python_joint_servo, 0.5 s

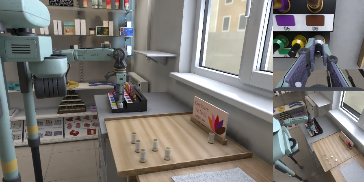R joints -103 99 80 122 -103 -93 -20, 530 261 75, 0 0 -100, 0 -100 0, 13. Torso joints 609. Base. Camera 390 -801 402, 21 95 -25, 98 -21 2
arm.servo_j([-1.794, 1.735, 1.399, 2.127, -1.801, -1.629, -0.355])
arm.gripper.move(0.013)
torso.move(0.609)
base.move(0.000, 0.000, 0.000)

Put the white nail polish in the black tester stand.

arm.servo_j([-1.794, 1.734, 1.401, 2.128, -1.799, -1.628, -0.355])
arm.gripper.move(0.035)
